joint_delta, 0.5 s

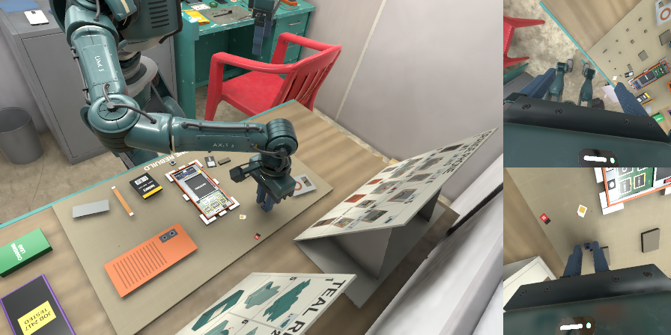R joints 66 52 -66 74 75 -90 148, 534 -381 32, 1 1 -100, -78 63 0, 20. L joints 111 6 -86 83 -70 98 -101, 414 -48 273, 0 0 -100, 0 -100 0, 110. Torso joints 404. Base. Camera 543 -834 614, -9 69 -72, 96 25 12

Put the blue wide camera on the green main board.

R491497499495496511498500
